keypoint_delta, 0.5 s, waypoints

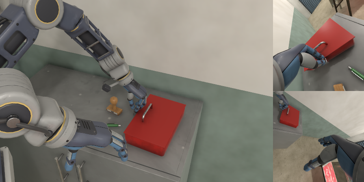R -78 429 327, 0 100 0, 92 0 40, 81, tips 13 -10 103, 18 89 104, 3 90 105, -11 90 102. L -2 698 762, -9 100 1, -97 -9 23, 2, tips 12 -31 105, 19 -44 106, 5 -47 106, -11 -39 103. Camera 774, 0 63 78, 100 0 0

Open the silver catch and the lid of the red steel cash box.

R500500500500500500500500500 L500501500488499502510501497t500504500i499492499m498495498r500487500
